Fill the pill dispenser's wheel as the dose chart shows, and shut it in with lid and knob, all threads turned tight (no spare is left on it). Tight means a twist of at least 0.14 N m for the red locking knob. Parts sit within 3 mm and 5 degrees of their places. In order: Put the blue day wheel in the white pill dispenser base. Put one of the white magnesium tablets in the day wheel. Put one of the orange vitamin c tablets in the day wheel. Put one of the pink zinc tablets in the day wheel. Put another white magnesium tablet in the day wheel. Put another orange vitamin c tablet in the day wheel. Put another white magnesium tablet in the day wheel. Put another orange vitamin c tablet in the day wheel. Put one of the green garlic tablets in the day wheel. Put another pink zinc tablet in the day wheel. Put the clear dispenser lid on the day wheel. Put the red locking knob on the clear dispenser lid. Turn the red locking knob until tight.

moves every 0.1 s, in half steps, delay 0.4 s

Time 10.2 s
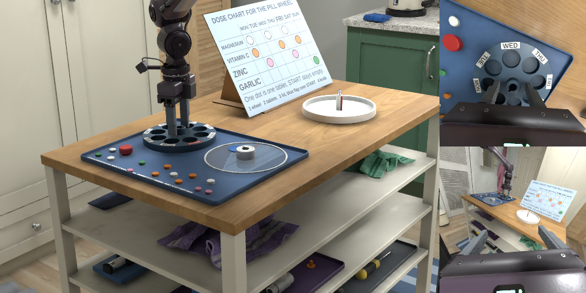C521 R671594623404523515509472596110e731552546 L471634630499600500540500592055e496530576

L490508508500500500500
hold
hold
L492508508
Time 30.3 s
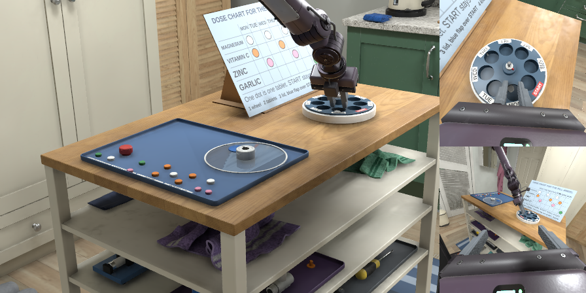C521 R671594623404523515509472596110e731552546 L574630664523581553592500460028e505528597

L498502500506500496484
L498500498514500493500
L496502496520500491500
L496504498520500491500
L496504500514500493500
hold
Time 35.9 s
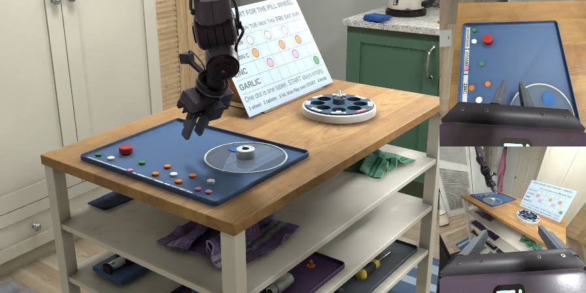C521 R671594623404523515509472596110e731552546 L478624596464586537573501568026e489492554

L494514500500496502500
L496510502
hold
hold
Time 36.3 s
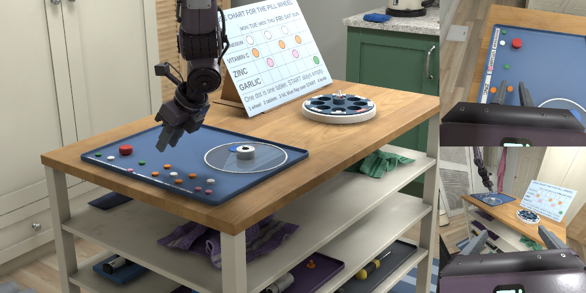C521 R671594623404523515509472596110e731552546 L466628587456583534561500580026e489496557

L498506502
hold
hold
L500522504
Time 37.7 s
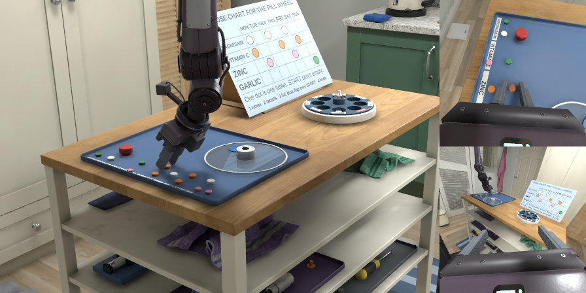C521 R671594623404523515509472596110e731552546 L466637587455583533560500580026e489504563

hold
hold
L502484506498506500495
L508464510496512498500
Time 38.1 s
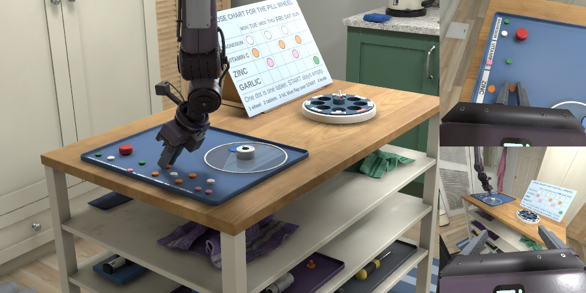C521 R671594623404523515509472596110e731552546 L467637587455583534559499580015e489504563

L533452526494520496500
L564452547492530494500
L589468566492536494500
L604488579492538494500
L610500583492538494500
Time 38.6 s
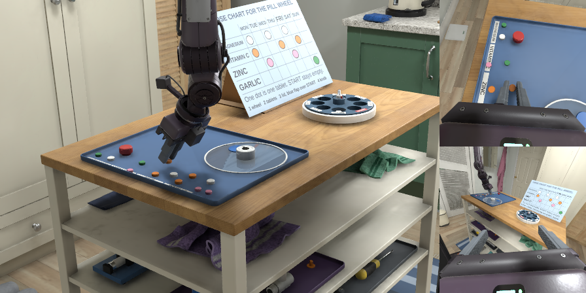C521 R671594623404523515509472596110e731552546 L468631588458584535564501577015e489496557

L610504583494538494500
L610506581498538494500
L612506579498538494500
L612504579500538496500
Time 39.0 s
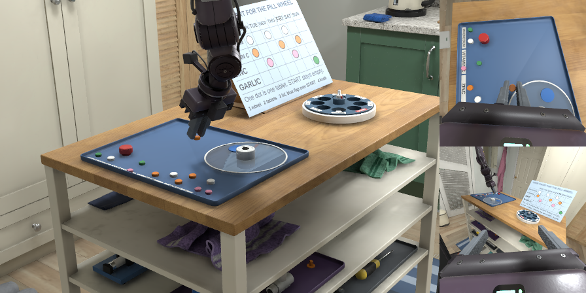C521 R671594623404523515509472596110e731552546 L489624602471588539582502557015e489494556

L612504581500538498500
L612504581502538498500
L610502581504538498500
L610504581504538498500
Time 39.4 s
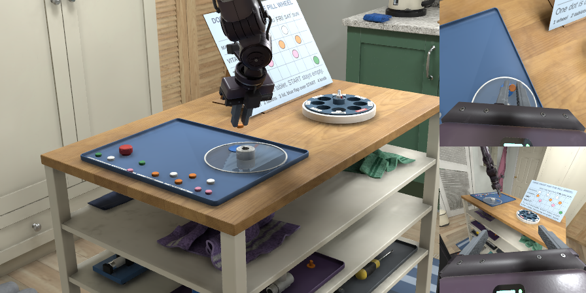C521 R671594623404523515509472596110e731552546 L514624620486589543595500530015e489502563

L612504581506538498500e521546563
L612504581508536498500
L606504577510536498500
L593510566510532500500
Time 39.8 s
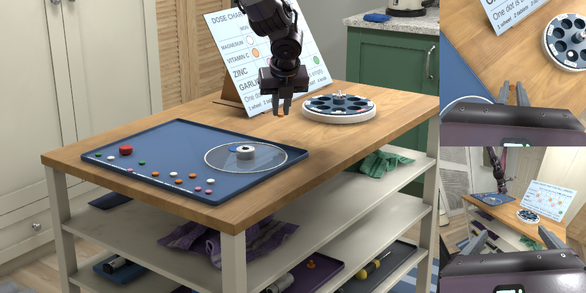C521 R671594623404523515509472596110e731552546 L540624637500589547600499502015e491513575

L575516554508528500500
L550520536506520500500
L527522521506514500500
L510520510
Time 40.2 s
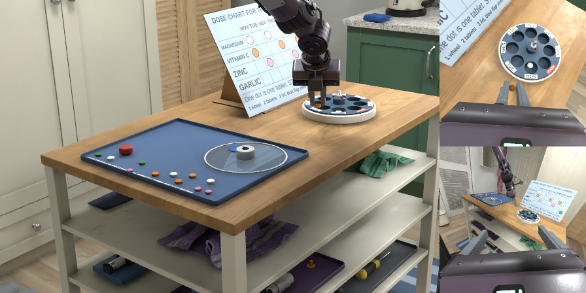C521 R671595623404523515509472596110e731552546 L561624652513586549597498477015e496521586

L500514506
L498510504500502498500
hold
hold
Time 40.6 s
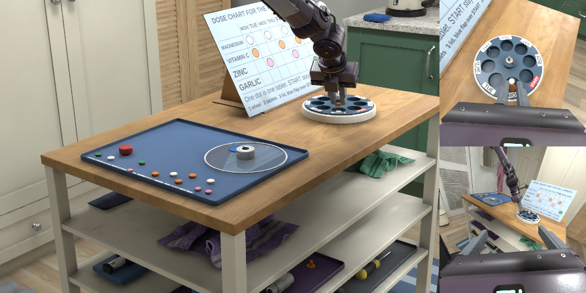C521 R671595623404523515509472596110e731552545 L574628660522583551592500461015e502527594

hold
L498508500
L496514500
L496514500
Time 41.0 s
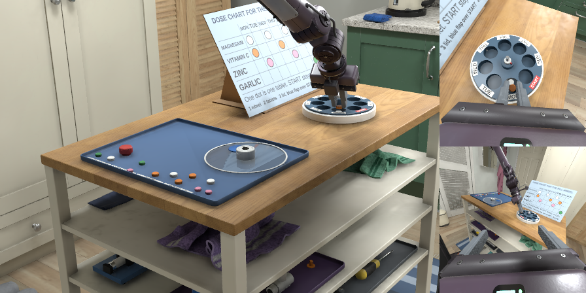C521 R671594623404523515509472596110e731552545 L574629660523583551592500460015e503528594

hold
L498506504
L498508504
hold
hold
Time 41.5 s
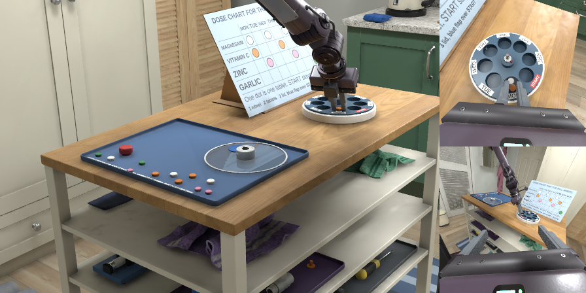C521 R671594623404523515509472596110e731552545 L574630660523583551592500460015e503528594

hold
hold
L496504502
hold
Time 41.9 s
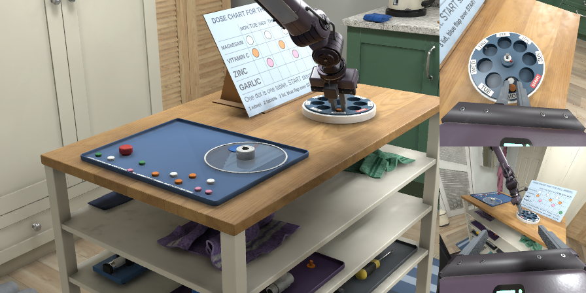C521 R671594623404523515509472596110e731552545 L574631660523583551592500460015e503529594

L498504502
hold
L498504502500500500510
L498504502500500500505
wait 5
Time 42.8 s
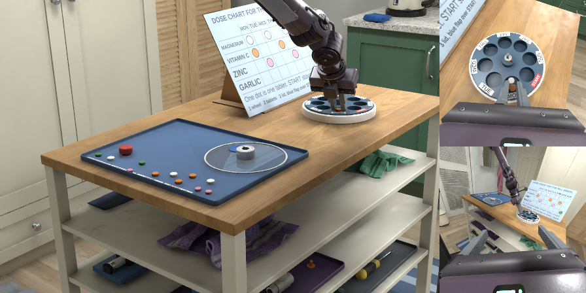C521 R671594623404523515509472596110e731552545 L574631660523583551592500460015e503528594

hold
L498504504500500500507
hold
hold
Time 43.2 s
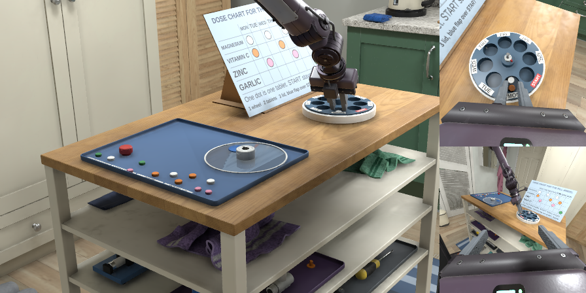C521 R671594623404523515509472596110e731552545 L574631660523583551592500460020e503528594

hold
hold
hold
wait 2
L492490494496492498500
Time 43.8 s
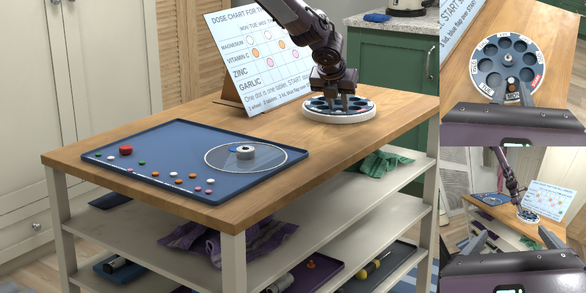C521 R671594623404523515509472596110e731552545 L574631660523583551592500460027e503528594

L483476483490482496497
L462474460482470495500
L441482435478458495500
L426492419476450495500
L420502410476448495500
L415506406478446497500
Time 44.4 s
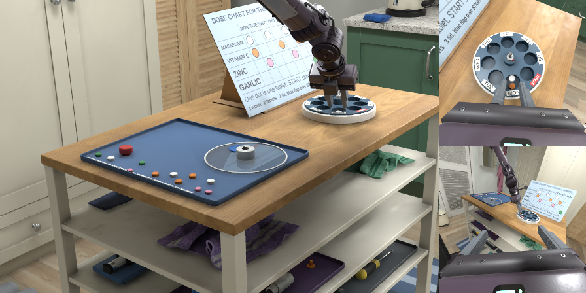C521 R671595623404523515509472596110e731552545 L572627658520584550594497466027e501526592

L413508404480442499500
L415508404482442501500
L415506404482442503500
L415504404484442505500
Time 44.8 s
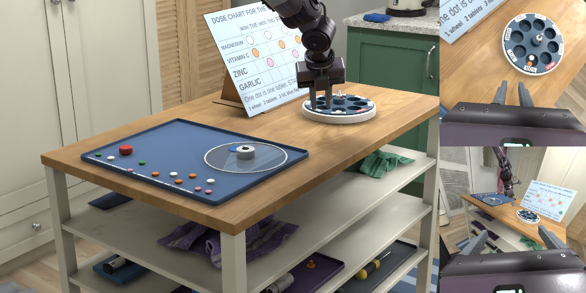C521 R671594623404523515509472596110e731552546 L555624638506592538599490507024e493517579

L413506404488442507500
L413506402490442508500
L415504402492442510500
L413504404495440514500
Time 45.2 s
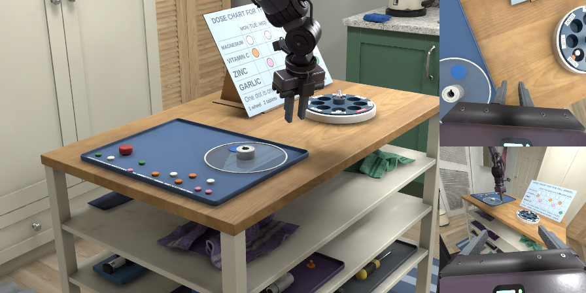C521 R671594623404523515509472596110e731552546 L536624616491596525586495550024e489508569

L413504404497440514500e500462466
L413502404501442516500e502462466
L415502406503444520500e503468472
L417504406503444520500
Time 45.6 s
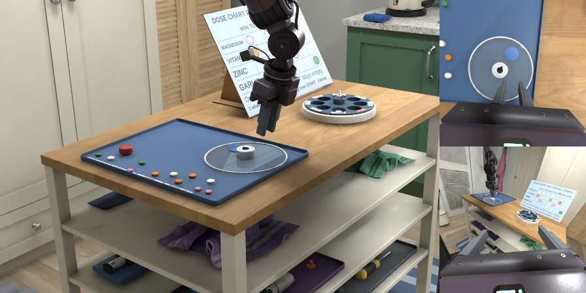C521 R671594623404523515509472596110e731552546 L520624597478597513561503580024e489501563

L420506412505446522500
L430512423505454522500
L445518441507462518500
L464520464505472514500
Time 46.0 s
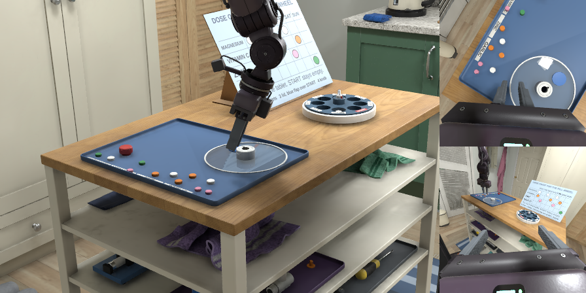C521 R671594623404523515509472596110e731552546 L499624572461592498514508599024e489493557

L481520483502482510500
L492518494502492506500
L496514500500496502500
L498510502
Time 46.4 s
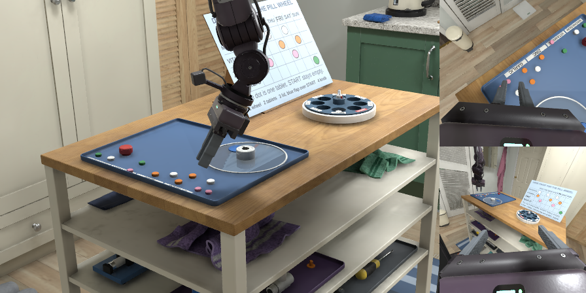C521 R671594623404523515509472596110e731552546 L485626556450586488480502598024e489496558

hold
L498506502500500500500
hold
hold
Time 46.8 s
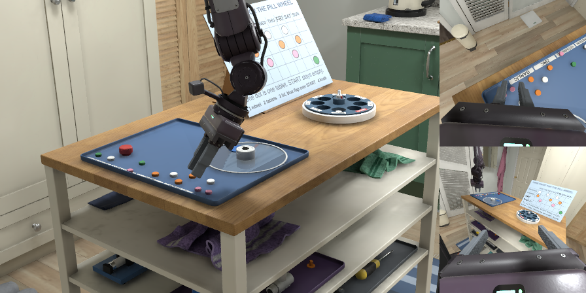C521 R671594623404523515509472596110e731552546 L484629554448584485473500596024e489498560

hold
L498520504
L498536504
L498540504
L498536504
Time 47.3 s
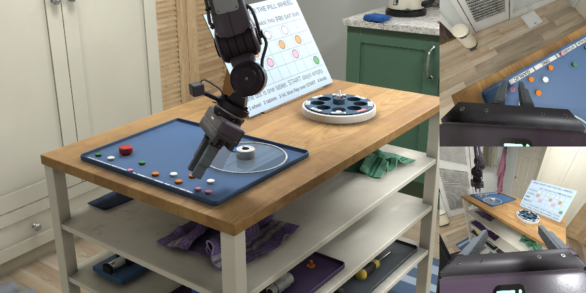C521 R671594623404523515509472596110e731552546 L484629554448584485473500596024e489499560

L498522504
L498510502
hold
hold
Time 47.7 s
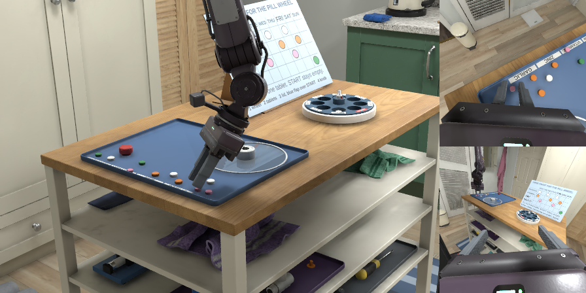C521 R671594623404523515509472596110e731552546 L484635554448584485473500596024e489504563

L498504502500500498486
hold
hold
hold
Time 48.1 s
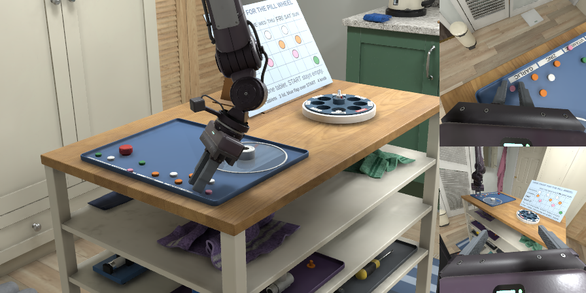C521 R671594623404523515509472596110e731552546 L484637554448584485473500596024e489506565

hold
hold
hold
hold
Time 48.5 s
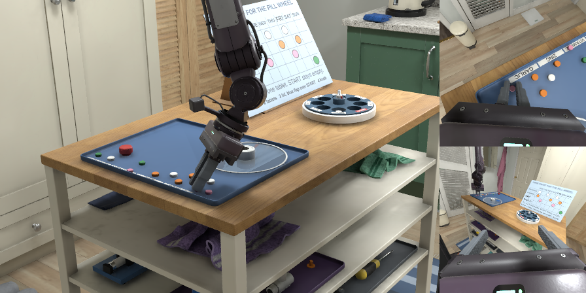C521 R671594623404523515509472596110e731552546 L484637554448584485473500596013e489506565

L500486506500506498505
L505466514498514494500
L520454535495526486500
L539452558493540480500
L556466585493550478500
L569486605493554480500e501484488
L574500613495554480500e500508498
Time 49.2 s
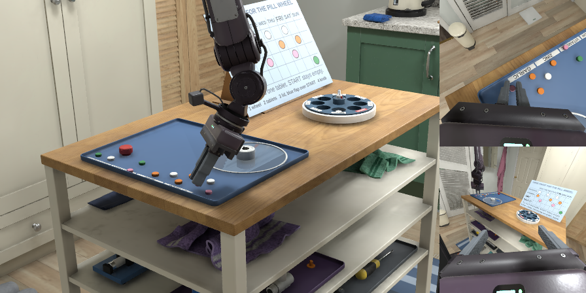C521 R671594623404523515509472596110e731552546 L485631556450586488480502598013e489498560

L576506614497556482500
L576506612499556484500
L578504612501556486500
L578506612503556488500
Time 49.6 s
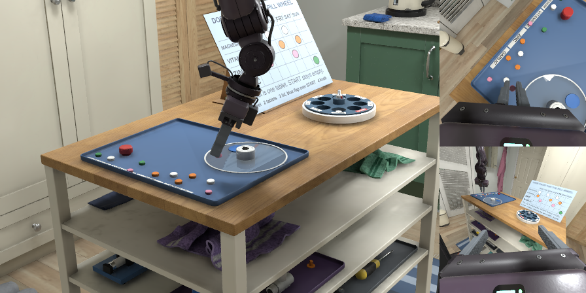C521 R671594623404523515509472596110e731552546 L499624575462592500519507598013e489495557

L576504614506558490500
L576504612508558492500
L576504612510556494500
L576504612512556495500e512534547
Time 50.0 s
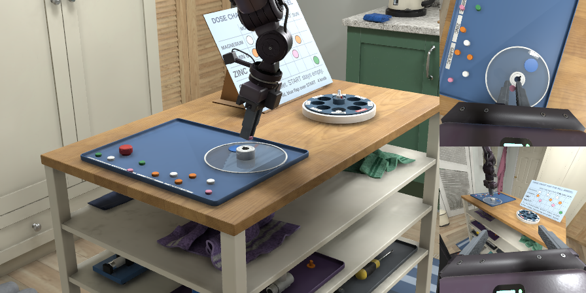C521 R671594623404523515509472596110e731552546 L516624599476596514558503581013e489502564

L578502612514558497500
L578502614516558499500
L576504612518556501500
L575504610520554503500
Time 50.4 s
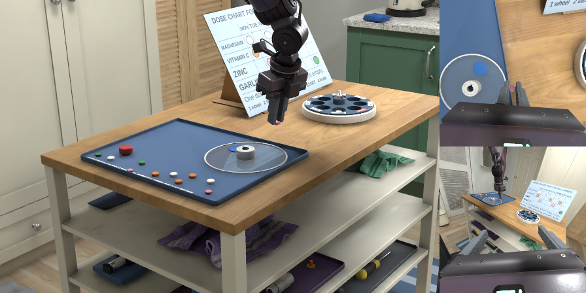C521 R671594623404523515509472596110e731552546 L534625624490596527587495549013e491511574

L571506605520552505500
L560512589520544505500
L545516570518536505500
L528520545514526505500
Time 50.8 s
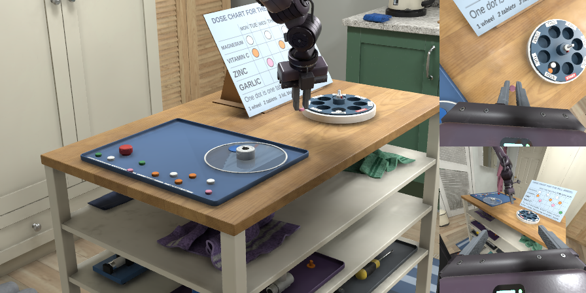C521 R671595623404523515509472596110e731552546 L551624648504592540599492507013e496520586

L513522523508518504500
L502518510504510502500
L500514504502504500500
hold
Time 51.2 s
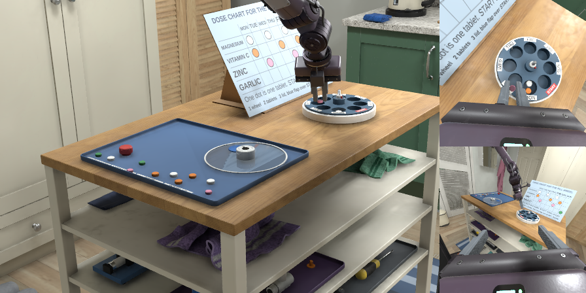C521 R671595623404523515509472596110e731552545 L564626666515586550597498475013e502526594

L498508502
L498506504
hold
hold
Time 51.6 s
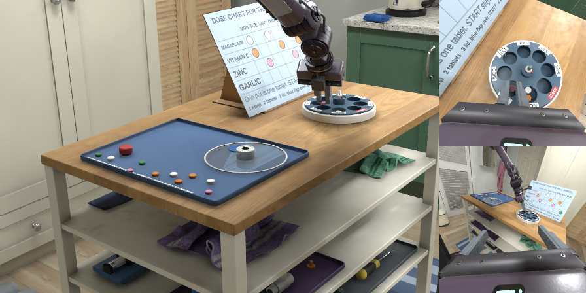C521 R671594623404523515509472596110e731552545 L565629668517584551595500468013e503527595

hold
L498512502
L498516502
L498514504
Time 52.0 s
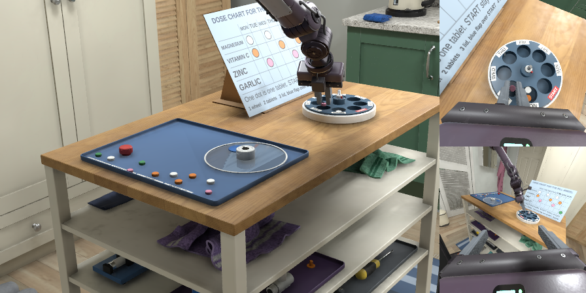C521 R671594623404523515509472596110e731552546 L565629668517584551595500468013e503527595

L496508504
Le498492502
L498504502500500500510
L498504502500500500505
hold
